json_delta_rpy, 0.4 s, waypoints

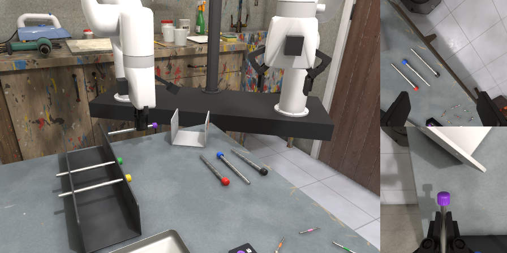R 473 -114 75, 2 -2 -100, 80 60 1, 7. L 479 236 197, 0 0 -100, 0 100 0, 89. Camera 1121 154 389, -88 -18 -43, -21 98 1

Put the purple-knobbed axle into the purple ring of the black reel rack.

{"right": {"position": {"x": 2.3, "y": -5.3, "z": -1.5}, "rotation": {"roll": -0.1, "pitch": 0.1, "yaw": 0.9}, "grip": 0.00}, "left": {"position": {"x": -0.1, "y": 0.0, "z": 0.0}}}
